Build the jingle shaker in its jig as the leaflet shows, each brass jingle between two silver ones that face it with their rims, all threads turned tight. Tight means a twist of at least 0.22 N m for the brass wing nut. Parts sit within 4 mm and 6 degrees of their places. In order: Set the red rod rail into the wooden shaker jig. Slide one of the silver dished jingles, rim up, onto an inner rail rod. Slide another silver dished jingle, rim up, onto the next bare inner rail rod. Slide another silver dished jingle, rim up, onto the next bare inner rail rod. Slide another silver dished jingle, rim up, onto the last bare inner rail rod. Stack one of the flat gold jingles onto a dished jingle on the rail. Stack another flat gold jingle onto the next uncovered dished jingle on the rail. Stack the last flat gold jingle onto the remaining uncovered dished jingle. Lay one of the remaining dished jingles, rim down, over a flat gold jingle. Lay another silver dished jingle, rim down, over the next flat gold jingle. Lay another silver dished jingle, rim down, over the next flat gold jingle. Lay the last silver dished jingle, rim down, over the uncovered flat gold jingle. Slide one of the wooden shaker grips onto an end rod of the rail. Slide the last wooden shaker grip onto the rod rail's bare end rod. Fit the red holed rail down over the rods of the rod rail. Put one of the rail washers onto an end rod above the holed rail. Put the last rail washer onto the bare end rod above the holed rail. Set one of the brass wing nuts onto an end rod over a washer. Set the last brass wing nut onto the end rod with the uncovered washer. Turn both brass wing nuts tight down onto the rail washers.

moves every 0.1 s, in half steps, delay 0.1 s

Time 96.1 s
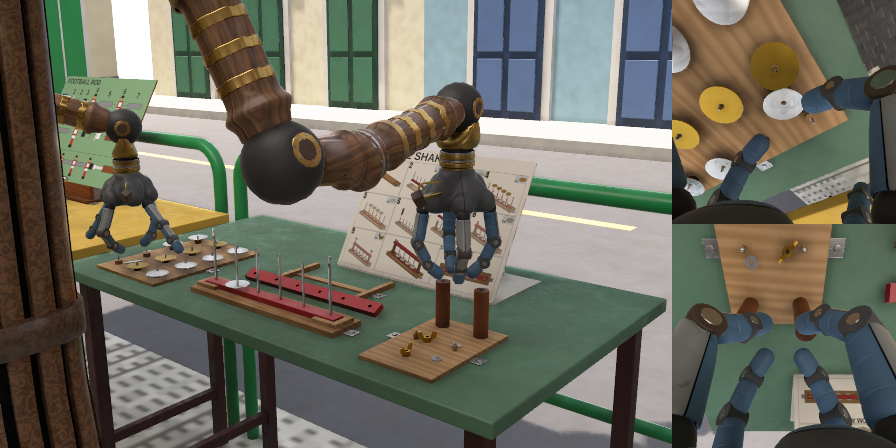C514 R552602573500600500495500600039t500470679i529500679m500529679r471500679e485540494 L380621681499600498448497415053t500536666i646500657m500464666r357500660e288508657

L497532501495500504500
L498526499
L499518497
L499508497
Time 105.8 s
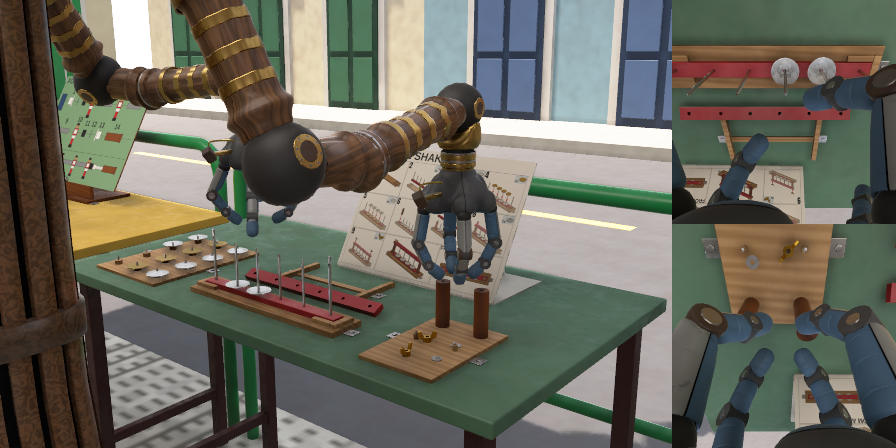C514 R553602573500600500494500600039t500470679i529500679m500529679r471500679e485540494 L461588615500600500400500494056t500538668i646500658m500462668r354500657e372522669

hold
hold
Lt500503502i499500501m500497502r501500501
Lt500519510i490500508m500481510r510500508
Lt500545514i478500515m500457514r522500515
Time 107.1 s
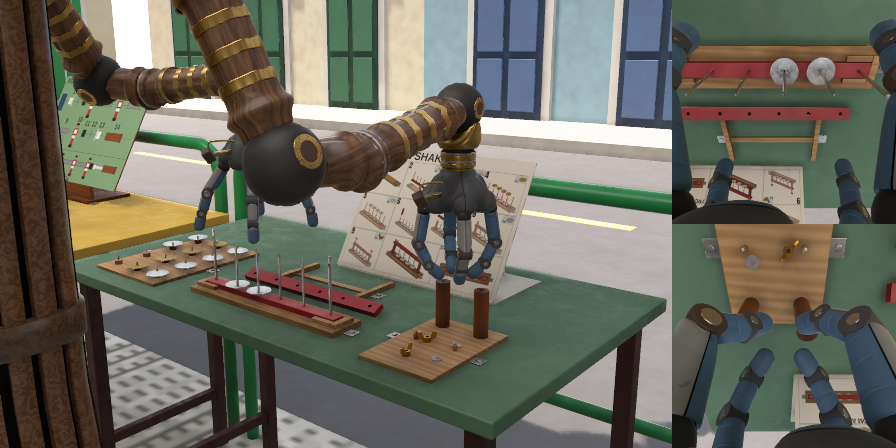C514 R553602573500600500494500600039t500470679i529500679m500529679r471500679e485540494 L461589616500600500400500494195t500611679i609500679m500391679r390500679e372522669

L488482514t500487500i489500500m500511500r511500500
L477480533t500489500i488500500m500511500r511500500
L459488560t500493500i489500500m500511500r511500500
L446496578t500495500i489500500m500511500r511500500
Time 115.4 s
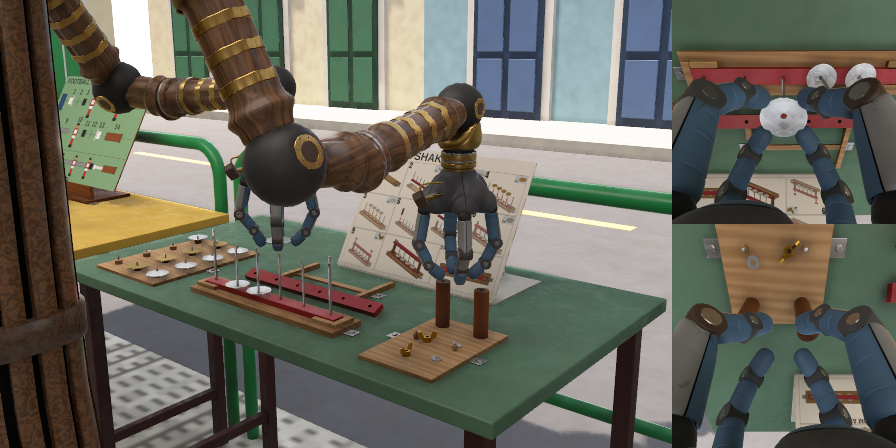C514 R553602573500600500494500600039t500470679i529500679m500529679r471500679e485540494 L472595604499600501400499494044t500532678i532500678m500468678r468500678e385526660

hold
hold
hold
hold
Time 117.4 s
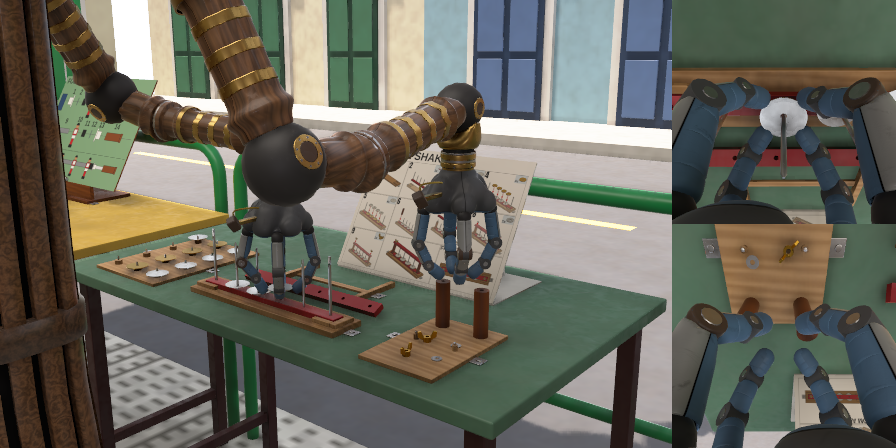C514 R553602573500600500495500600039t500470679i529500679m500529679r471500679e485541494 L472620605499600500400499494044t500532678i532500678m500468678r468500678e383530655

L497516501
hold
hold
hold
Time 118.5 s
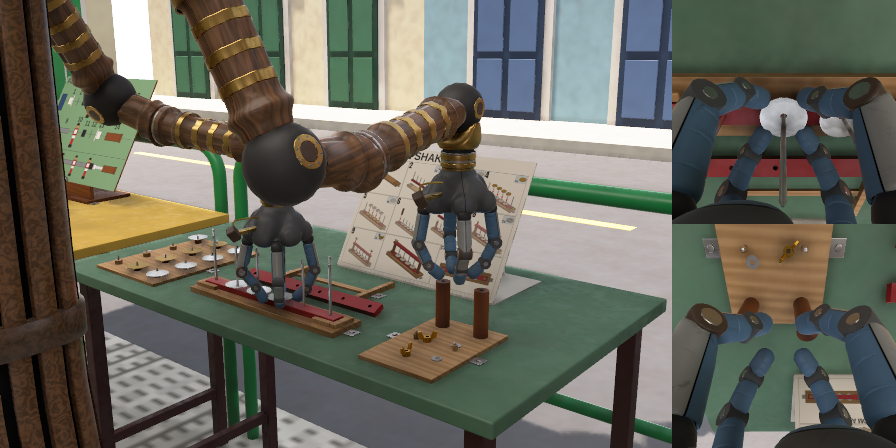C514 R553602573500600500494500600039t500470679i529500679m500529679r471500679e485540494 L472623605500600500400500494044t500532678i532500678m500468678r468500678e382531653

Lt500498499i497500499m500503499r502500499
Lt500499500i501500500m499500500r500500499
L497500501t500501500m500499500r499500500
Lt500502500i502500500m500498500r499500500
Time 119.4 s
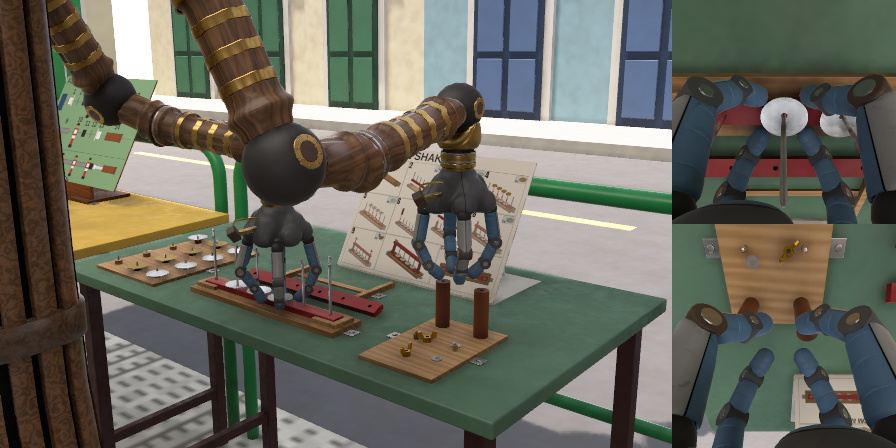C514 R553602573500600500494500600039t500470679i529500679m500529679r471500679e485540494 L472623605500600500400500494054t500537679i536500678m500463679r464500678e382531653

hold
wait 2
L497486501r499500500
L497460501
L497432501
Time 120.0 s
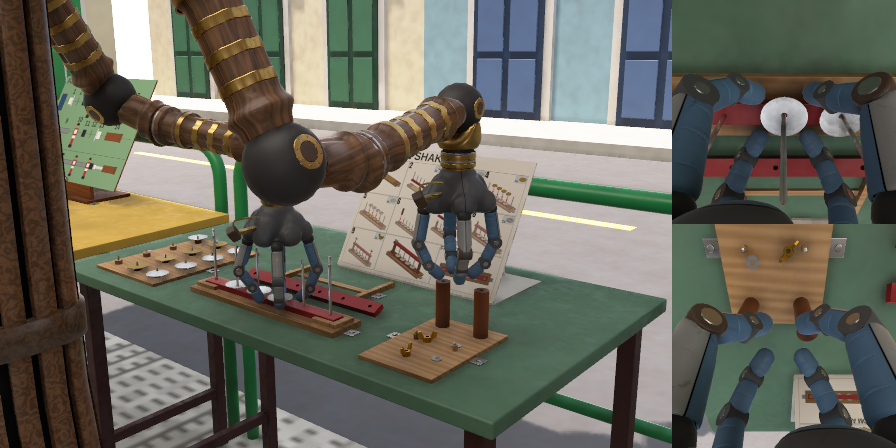C514 R553602573500600500494500600039t500470679i529500679m500529679r471500679e485540494 L472622605500600500400500494059t500540679i539500678m500461679r461500678e382531653

L497408501e506482526
L490398513e503476534
L480400535e488474541
L470422552e472476544
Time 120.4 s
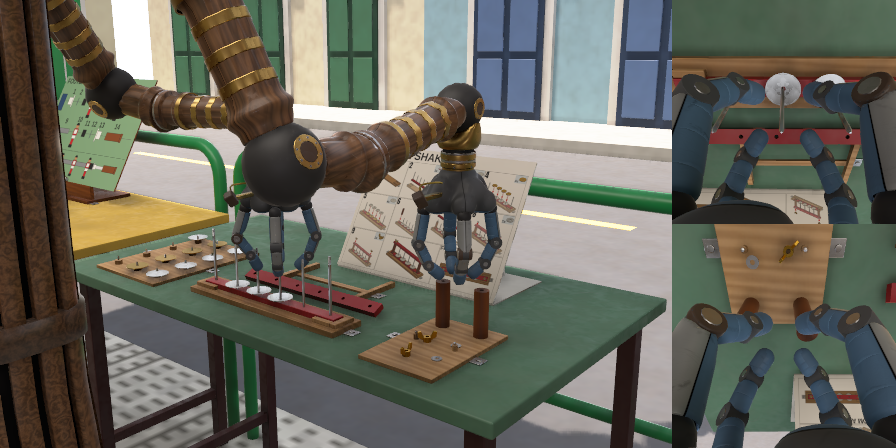C514 R553602573500600500494500600039t500470679i529500679m500529679r471500679e485541494 L472604606501600500400501494059t500540679i539500678m500461679r460500678e381528659

L464452567
L463478564
L471492550
L473498547
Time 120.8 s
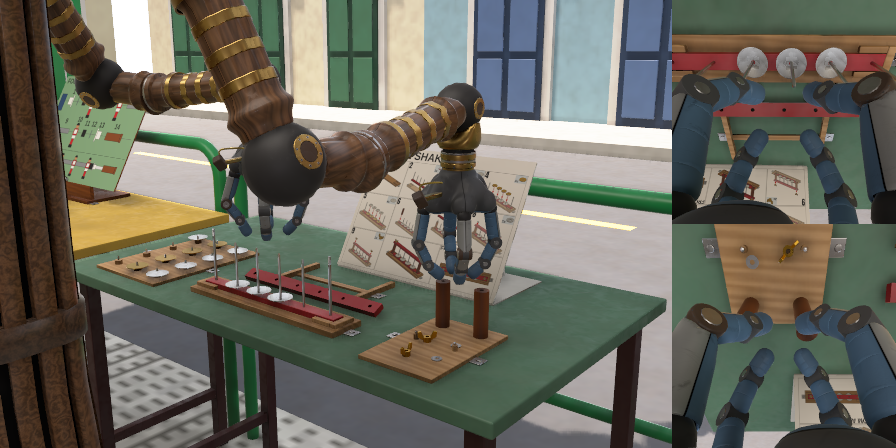C514 R553602573500600500494500600039t500470679i529500679m500529679r471500679e485541494 L465592619501600500400501494059t500540679i539500678m500461679r460500679e372524668

L466502568
L455506587e440474537
L448510595e433470537
L446514598e433472533
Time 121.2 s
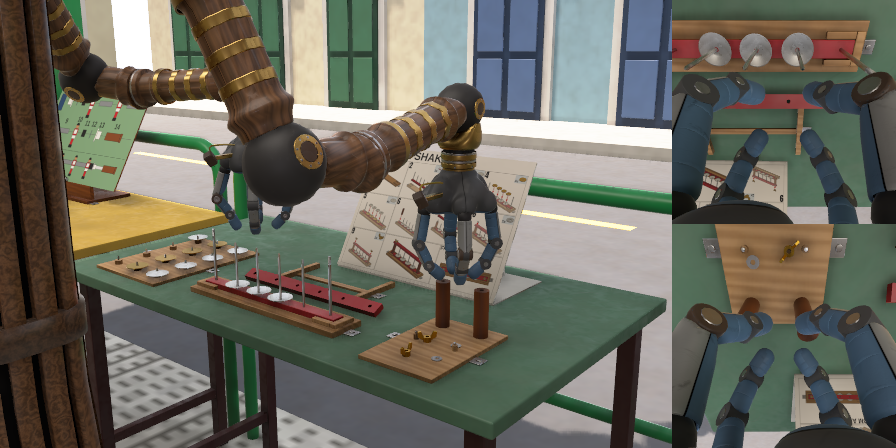C514 R553602573500600500495500600039t500470679i529500679m500529679r471500679e485540494 L458593633500600500400500494059t500540679i539500678m500461679r460500678e361520674

L448518599e434474527
L450520596e439474523
L450522596
L449522598
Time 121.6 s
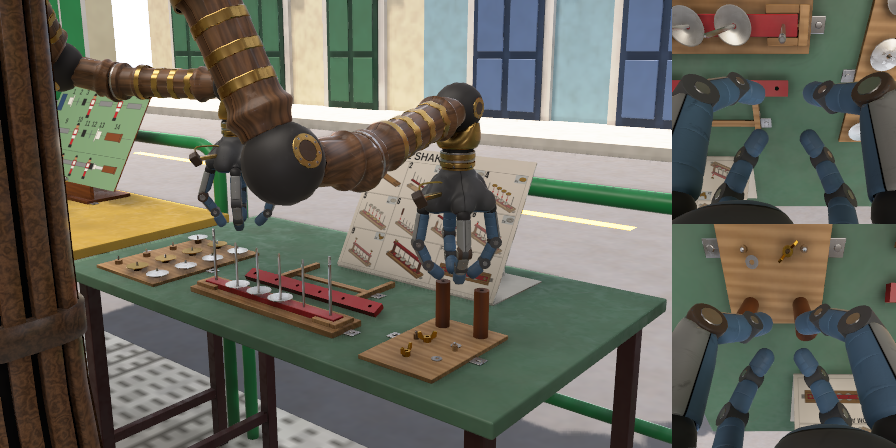C514 R553602573500600500494500600039t500470679i529500679m500529679r471500679e485540494 L447597654500600500400500494059t500540679i539500678m500461679r460500678e346514680

L450520596
L450522596
L448522595
L448522595e465474512
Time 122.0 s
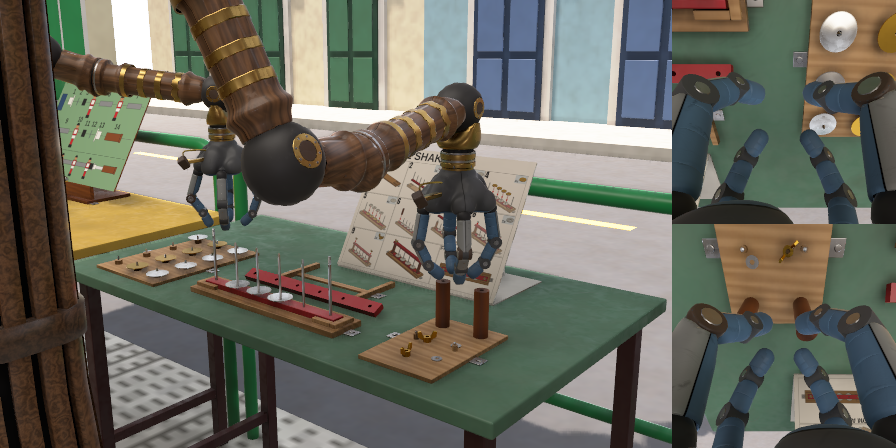C514 R553602573500600500495500600039t500470679i529500679m500529679r471500679e485540494 L436602676500600500400500494059t500540679i539500678m500461679r460500679e334509682

L450522596
L450522596
L450522596
L450522596
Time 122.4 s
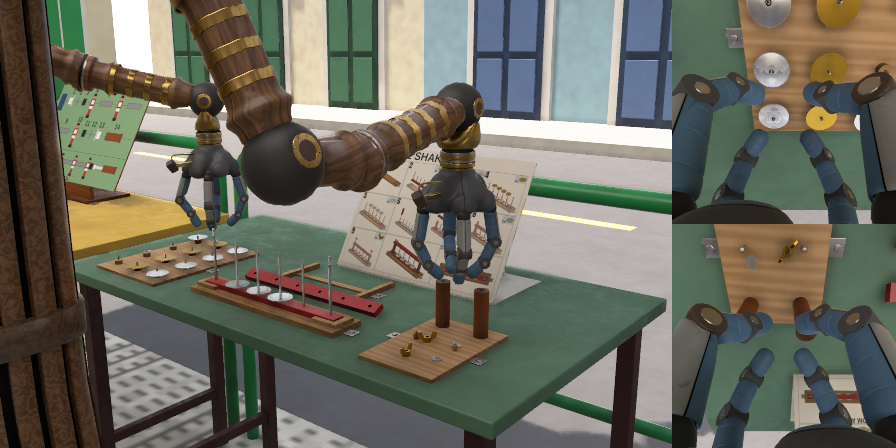C514 R553602573500600500494500600039t500470679i529500679m500529679r471500679e485540494 L425607697500600500400500494059t500540679i539500678m500461679r460500678e326504684

L450520596e494484510
L452524592e500486512
L456530585
L466536564
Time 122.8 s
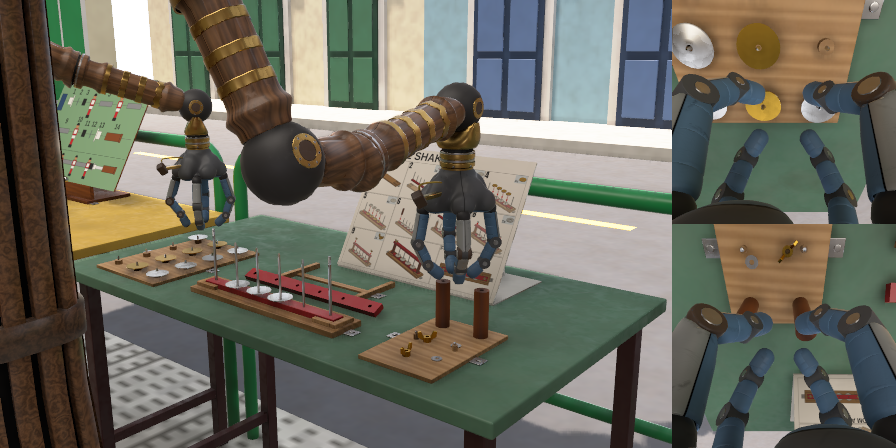C514 R552602573500600500494500600039t500470679i529500679m500529679r471500679e485541494 L414613718500600499400500494059t500540679i539500678m500461679r460500679e323501686

L481538533
L494538510
L500532500
L499520497
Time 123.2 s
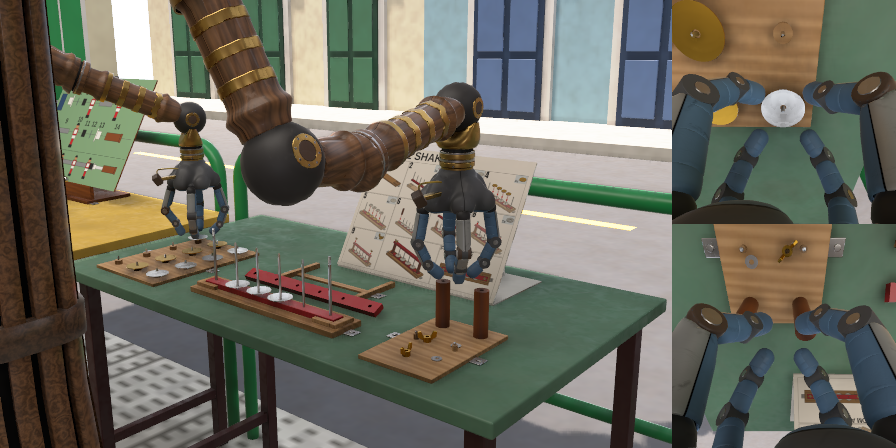C514 R552602574500600500494500600039t500470679i529500679m500529679r471500679e485541494 L409621728500600499400500494059t500540679i539500678m500461679r460500679e326503685

L499508497
hold
hold
hold
hold
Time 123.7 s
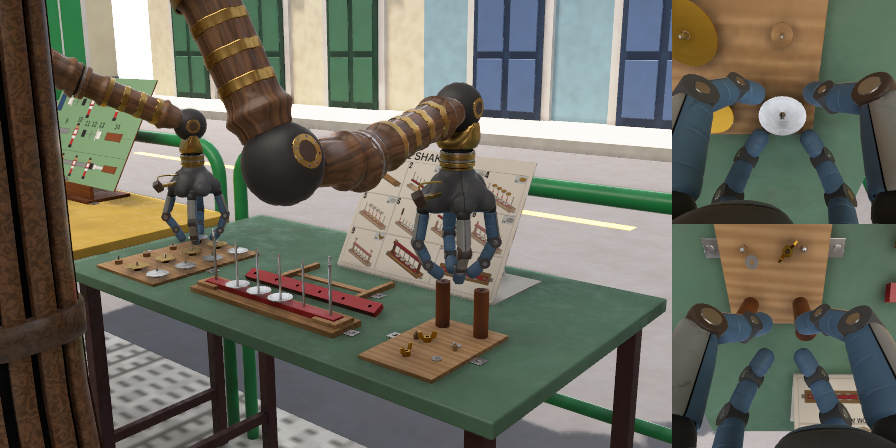C514 R552602573500600500494500600039t500470679i529500679m500529679r471500679e485541494 L409624728500600500400500494059t500540679i539500678m500461679r460500679e327505684

L500498496
hold
L500498496
hold
hold
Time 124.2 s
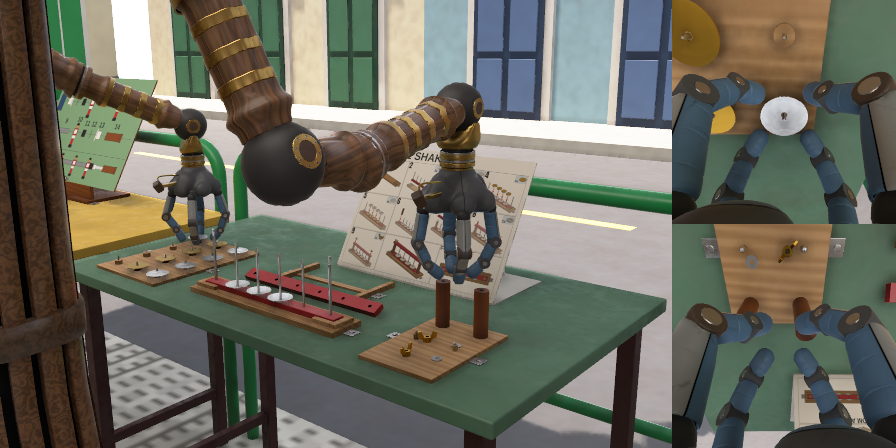C514 R552602573500600500494500600039t500470679i529500679m500529679r471500679e485541494 L409624727500600500400500494059t500540679i539500678m500461679r460500679e327505684

hold
Lt500495500i496500500m500505500r504500500
hold
Lt500495500i496500500m500505500r504500500
Lt500496500i496500500m500504500r504500500
Li496500500m500503500r504500500
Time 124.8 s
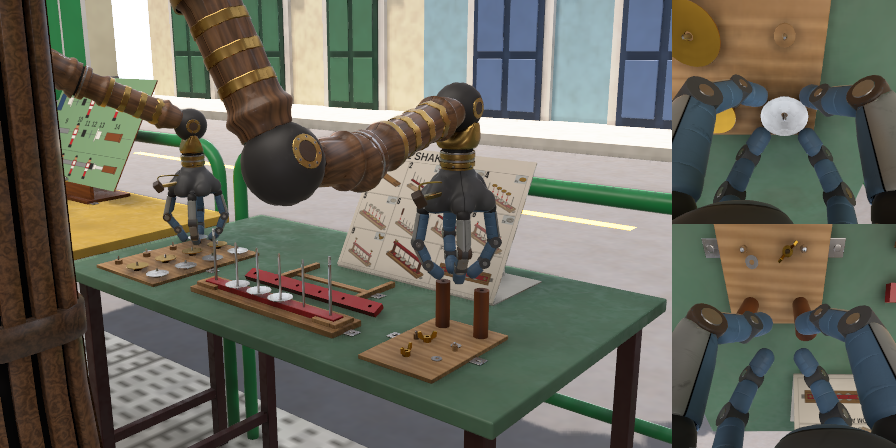C514 R552602573500600500494500600039t500470679i529500679m500529679r471500679e485541494 L409624727500600500400500494049t500534679i535500679m500466679r464500679e327505684

Lt500498499i497500499m500504499r503500499
Lt500496498i495500498m500507497r505500498
Li496500498m500506497r504500498
L501492498t500496499i496500499m500506498r504500499
L501478498
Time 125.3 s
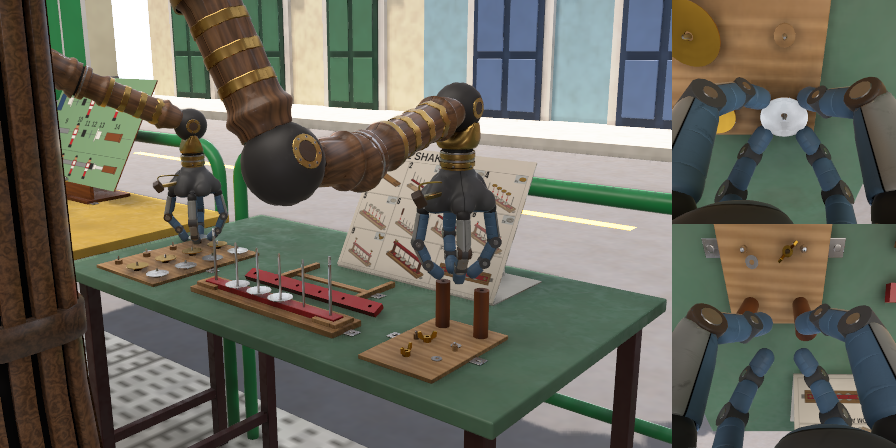C514 R552602573500600500494500600039t500470679i529500679m500529679r471500679e485541494 L409624727500600500400500494045t500532678i532500678m500468678r467500678e327505684

L501464494e494482510
L505454482e490478513
L518454460
L537466431
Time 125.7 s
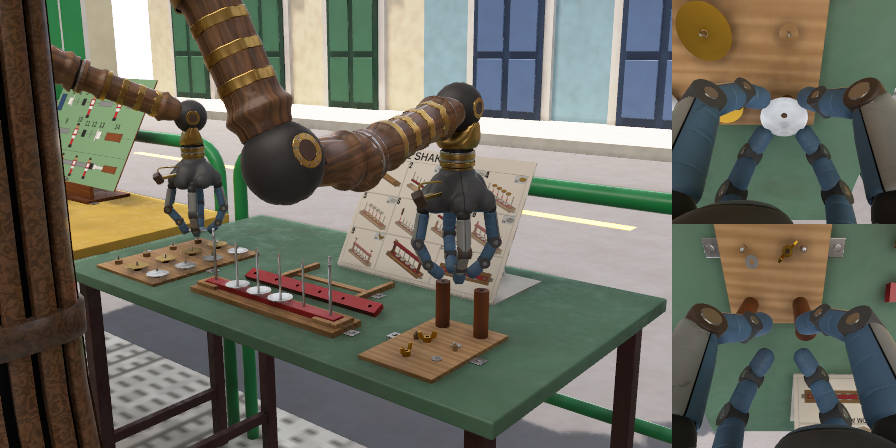C514 R552602574500600500494500600039t500470679i529500679m500529679r471500679e485540494 L410618726500600500400500494044t500532679i532500678m500468679r467500678e324502685

L548478412
L552482405
L553482403e526514499
L550484404e531512499
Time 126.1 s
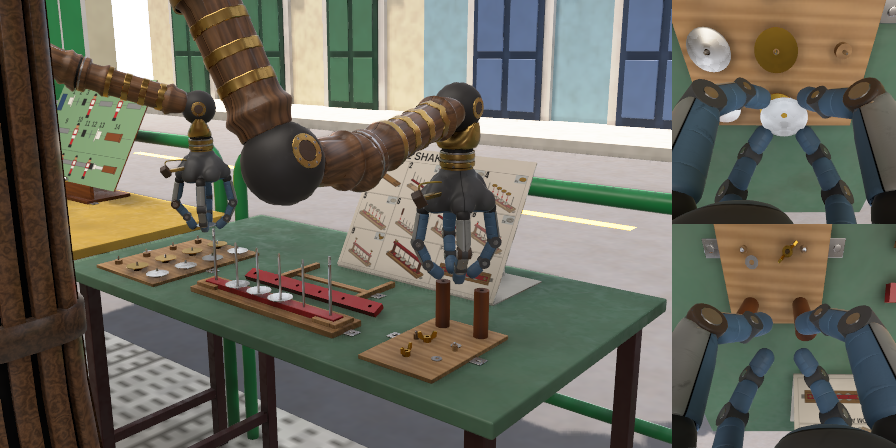C514 R552602573500600500495500600039t500470679i529500679m500529679r471500679e485540494 L420612709500600500400500494044t500532679i532500678m500468679r467500678e325504684

L550484404
L550484404
L550484404
L550482404
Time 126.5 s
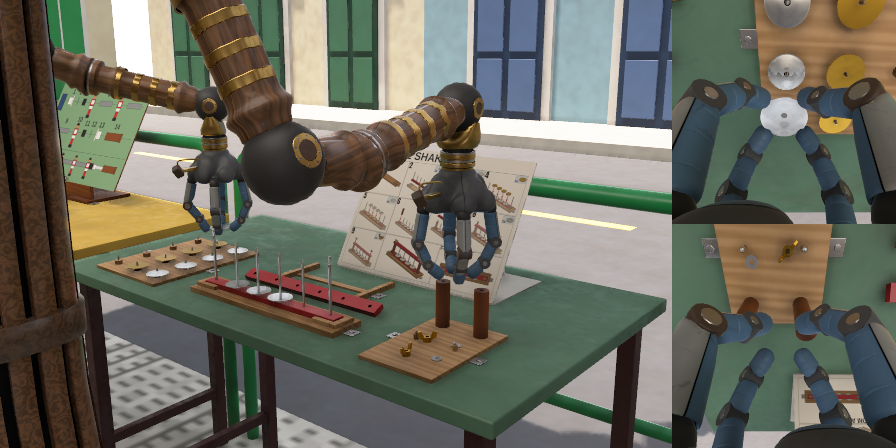C514 R553602573500600500494500600039t500470679i529500679m500529679r471500679e485540494 L431608688500600500400500494044t500532679i532500678m500468679r467500678e331507683

L550482404e552520493
L550484404
L552484405
L552484405
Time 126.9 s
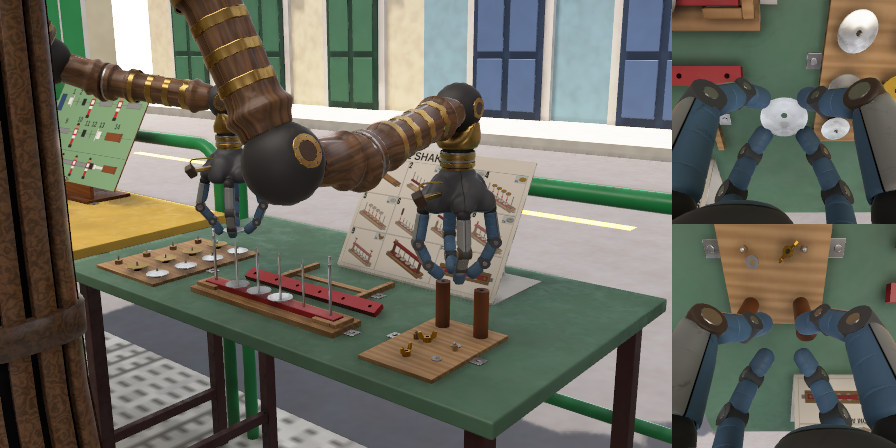C514 R553602573500600500495500600039t500470679i529500679m500529679r471500679e485540494 L443605668500600500400500494044t500532679i532500678m500468679r467500678e341512681

L550484404
L549482406e567522479
L549482406e570520478
L550484404e571520472
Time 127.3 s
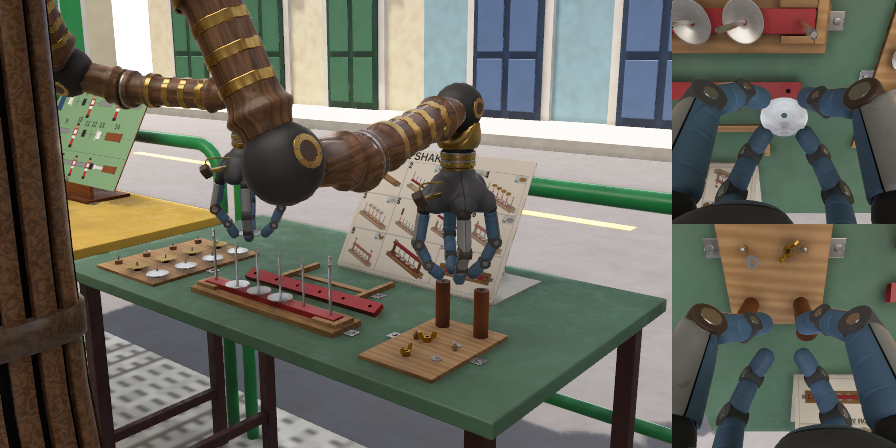C514 R553602573500600500494500600039t500470679i529500679m500529679r471500679e485540494 L454601647500600500400500494044t500532679i532500678m500468679r467500678e355518676

L550484404
L549482406
L549482406
L547484405e576512460
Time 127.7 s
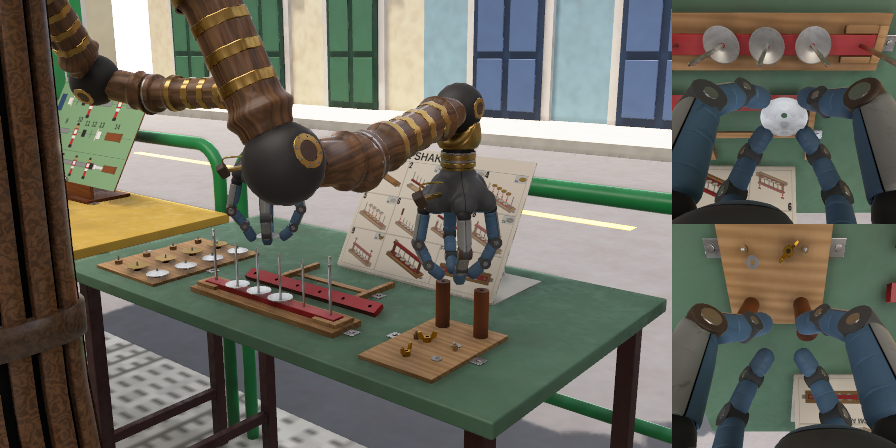C514 R553602573500600500494500600039t500470679i529500679m500529679r471500679e485540494 L466598626499600500400499494044t500532679i532500678m500468679r467500678e371523669

L547484405e578506460
L549482406e579504455
L545486413e571502456
L538490425e561500461
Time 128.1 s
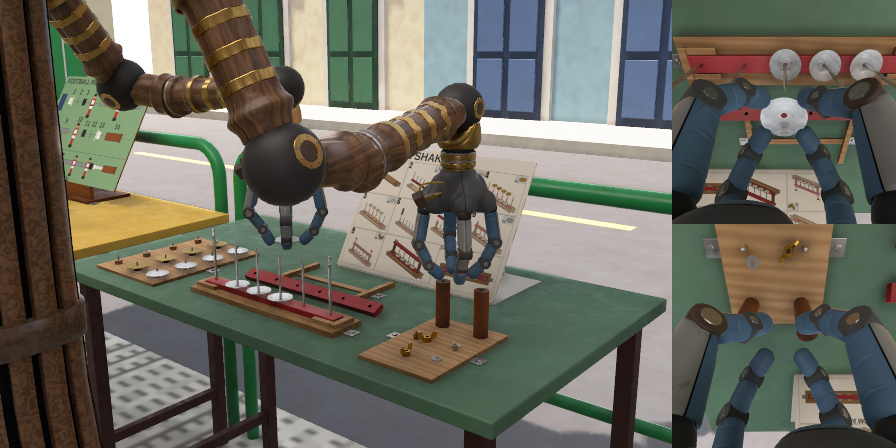C514 R553602573500600500494500600039t500470679i529500679m500529679r471500679e485540494 L478594606499600500400499494044t500532679i532500678m500468679r467500678e389525660

L525502448e540500470
L512516475
L501518494
hold
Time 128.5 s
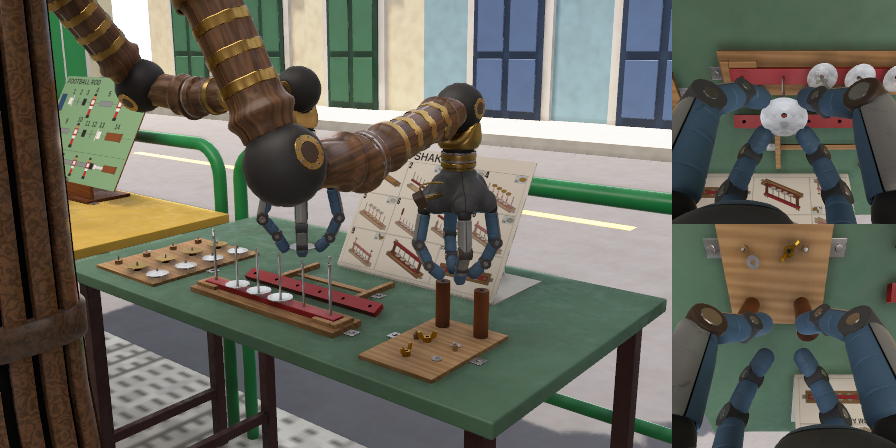C514 R553602573500600500494500600039t500470679i529500679m500529679r471500679e485540494 L484595594499600501400499494044t500532679i532500678m500468679r467500678e399525653

hold
hold
hold
hold
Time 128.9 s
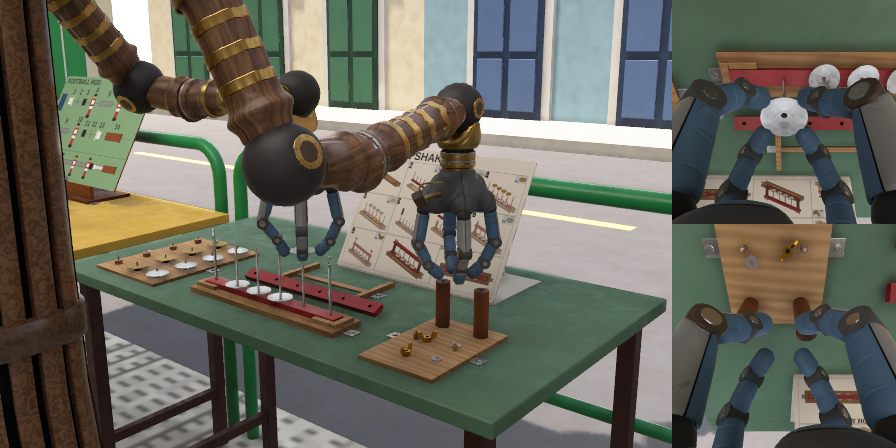C514 R553602573500600500494500600039t500470679i529500679m500529679r471500679e485541494 L484596594500600500400500494044t500532679i532500678m500468679r467500678e398525652

hold
L495500501
hold
hold
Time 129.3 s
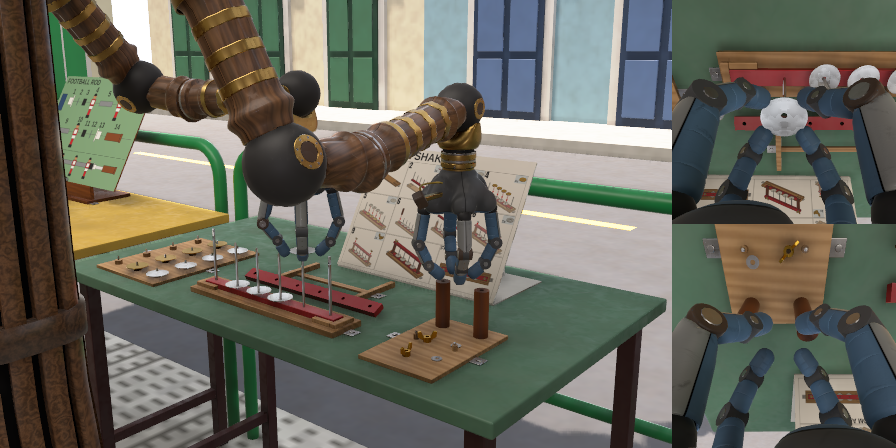C514 R553602573500600500495500600039t500470679i529500679m500529679r471500679e485540494 L484597594500600500400500494044t500532679i532500678m500468679r467500678e398525653

hold
L498508499
L496518500
L496526500
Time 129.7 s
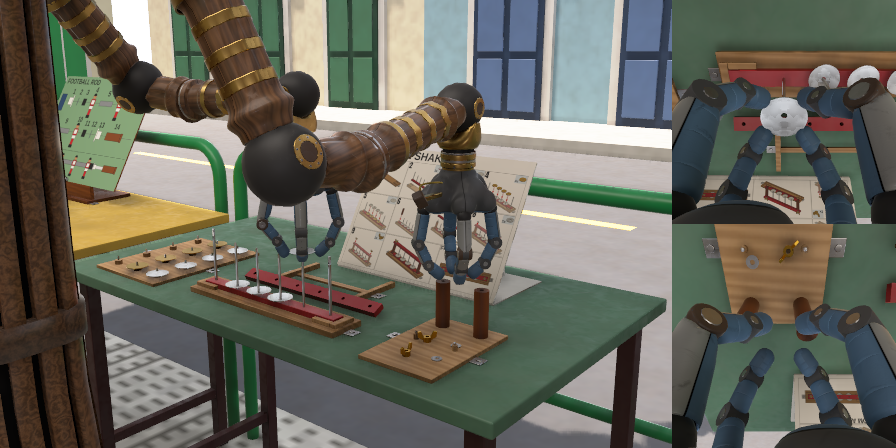C514 R553602573500600500494500600039t500470679i529500679m500529679r471500679e485540494 L484597594500600500400500494044t500532679i532500678m500468679r467500678e398525652

L497532501
L497550501
L497568498e499510486
L497576498e500510484
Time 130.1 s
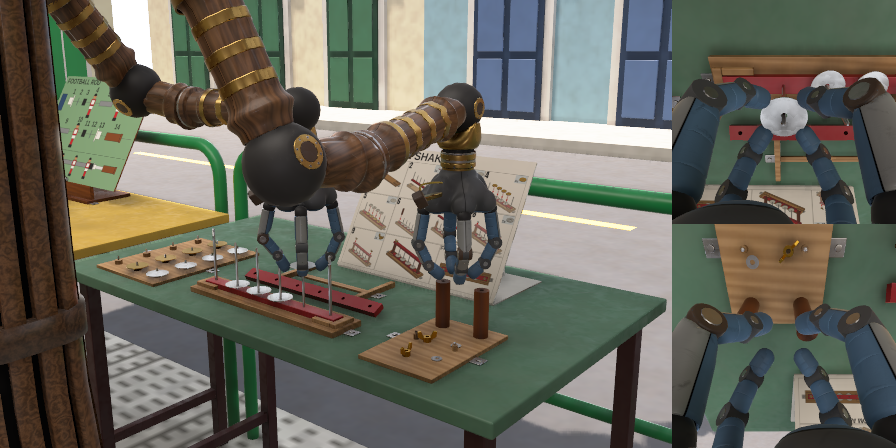C514 R553602573500600500494500600039t500470679i529500679m500529679r471500679e485540494 L484606594500600500400500494044t500532679i532500678m500468679r467500678e397527650

L497570501e499510481
L497552501
L497534501
L496516500
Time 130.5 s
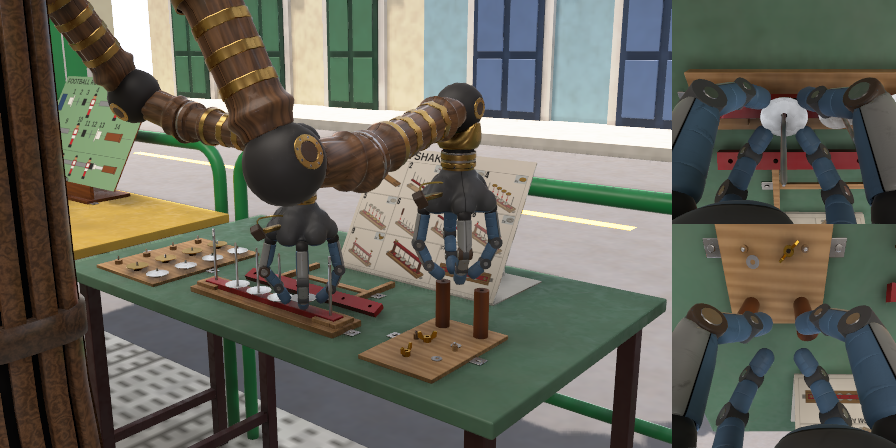C514 R553602573500600500495500600039t500470679i529500679m500529679r471500679e485540494 L484621594500600500400500494044t500532679i532500678m500468679r467500678e396530646

hold
hold
hold
Lt500498499i498500499m500503499r502500499
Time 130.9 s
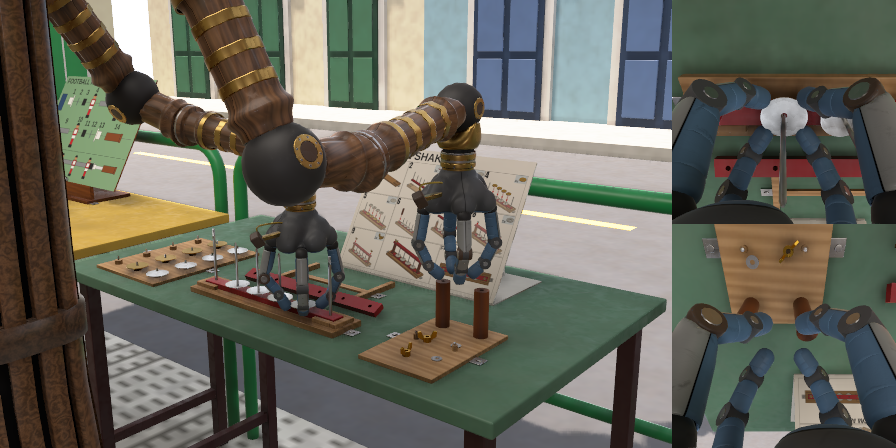C514 R553602573500600500494500600039t500470679i529500679m500529679r471500679e485540494 L484623594500600500400500494046t500533679i532500679m500467679r467500679e396530646

Lt500501500i499500500m500501500r501500500
Li501500500m500499500r499500500
Lt500502500i502500500m500498500r498500500
Lt500502500i503500500m500497500r497500500
L498500499t500503500i503500500m500497500r497500500
Lt500505500i505500500m500495500r495500500
hold
L497498501i503500500m500497500
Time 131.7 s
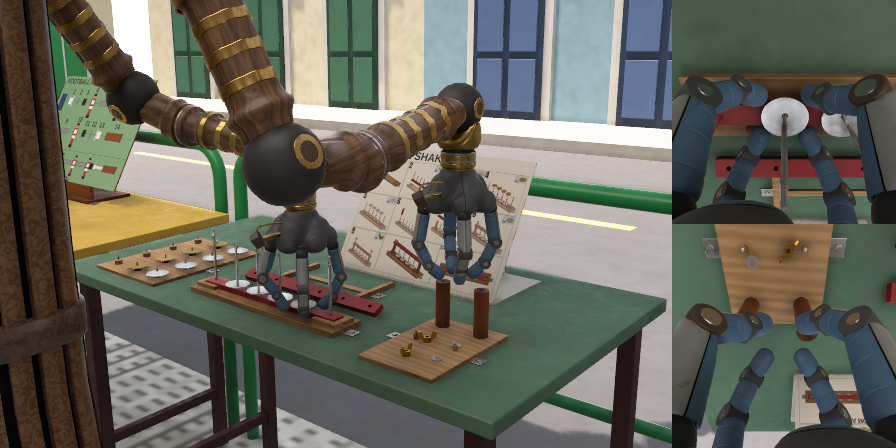C514 R553602573500600500494500600039t500470679i529500679m500529679r471500679e485540494 L484623594500600500400500494056t500538679i537500678m500463679r462500678e396530646

hold
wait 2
L497492501
L497478501
L490460506
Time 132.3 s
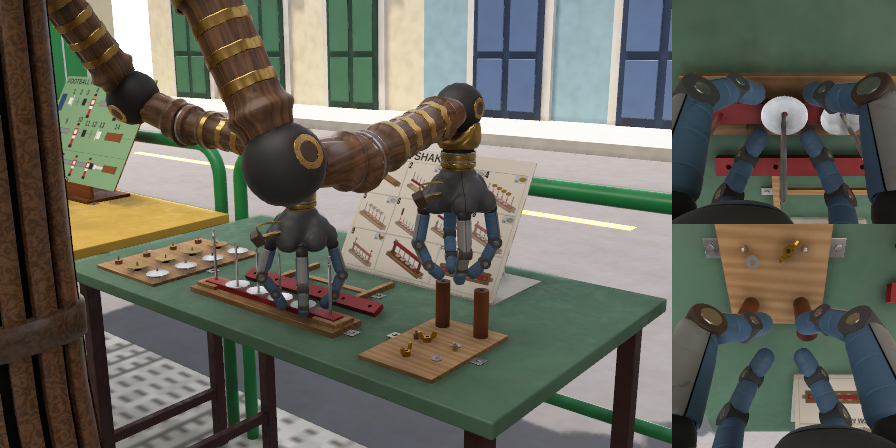C514 R553602573500600500494500600039t500470679i529500679m500529679r471500679e485540494 L484622594500600500400500494059t500539679i539500679m500461679r460500679e396530646

L478442515e483492530
L457434531e464492544
L436438548e441492551
L423442558e429490556
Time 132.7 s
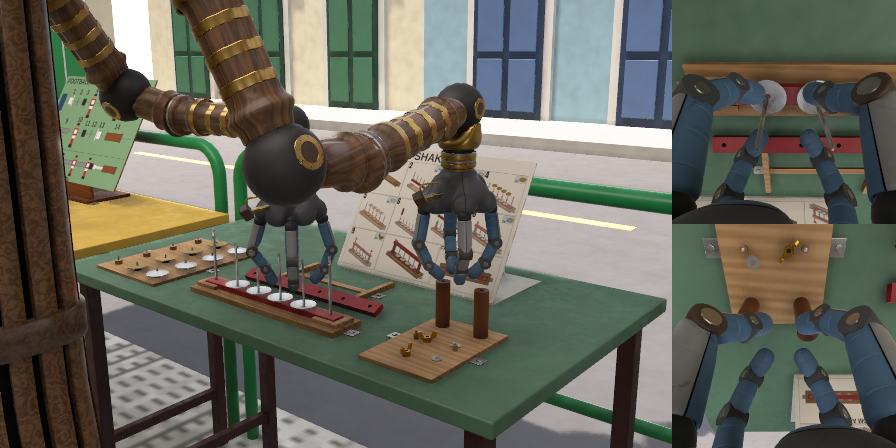C514 R553602573500600500494500600039t500470679i529500679m500529679r471500679e485541494 L478610599501600500400501494059t500539679i539500679m500461679r460500679e391529652

L421442561
L419446562
L418452564
L414462566e418470555
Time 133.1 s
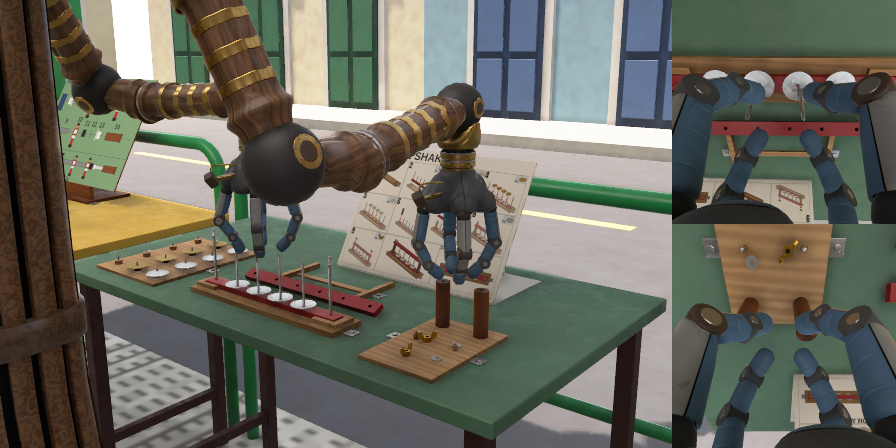C514 R553602573500600500494500600039t500470679i529500679m500529679r471500679e485540494 L461597612502600500400502494059t500539679i539500679m500461679r460500679e373527664

L410472569e415464555
L408482569
L408490569
L408496572
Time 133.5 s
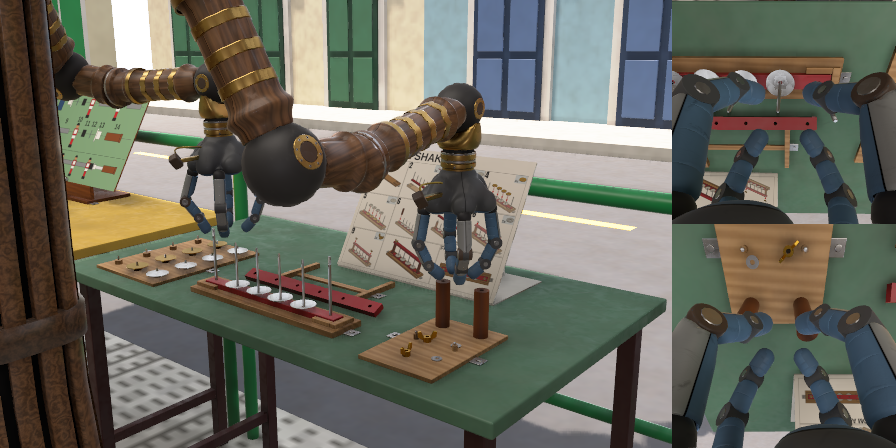C514 R553602573500600500494500600039t500470679i529500679m500529679r471500679e485541494 L442592626501600500400501494059t500539679i539500679m500461679r460500679e352520675

L408500572
L407500571
L408500569
L409502570
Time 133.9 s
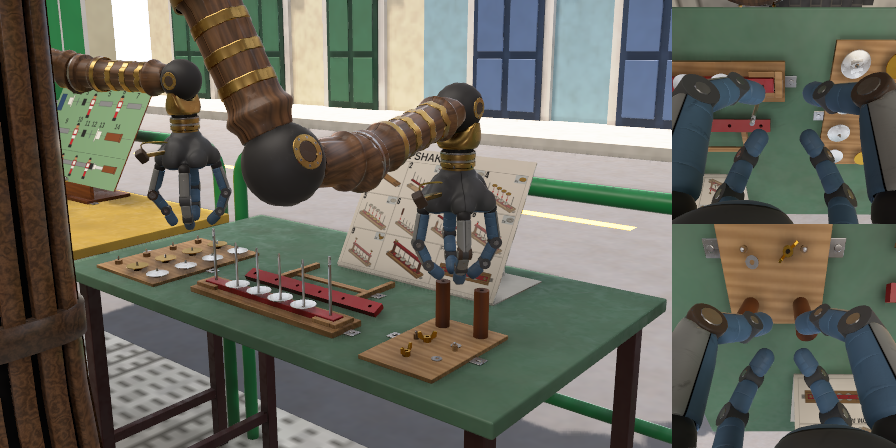C514 R553602573500600500494500600039t500470679i529500679m500529679r471500679e485541494 L422592642501600500400501494059t500539679i539500679m500461679r460500679e329509681

L410504569
L413514568
L415532564
L422552559
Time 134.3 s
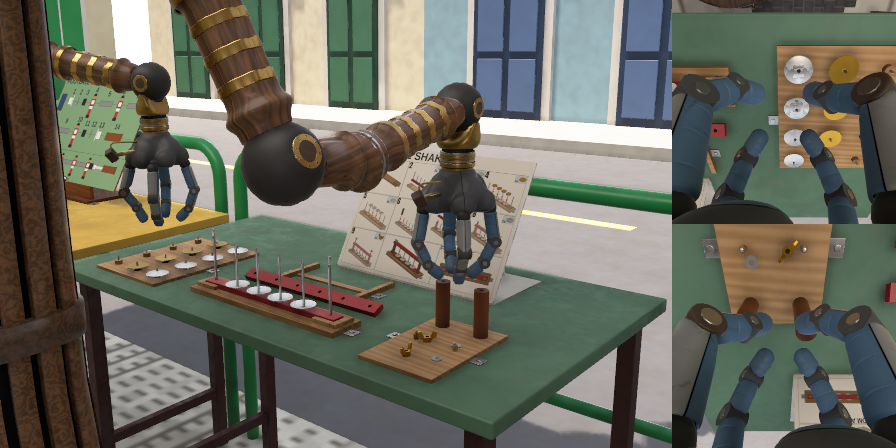C514 R552602573500600500494500600039t500470679i529500679m500529679r471500679e485541494 L403594657501600500400501494059t500539679i539500679m500461679r460500679e308496682

L434570552
L443580543
L449586537
L462578527
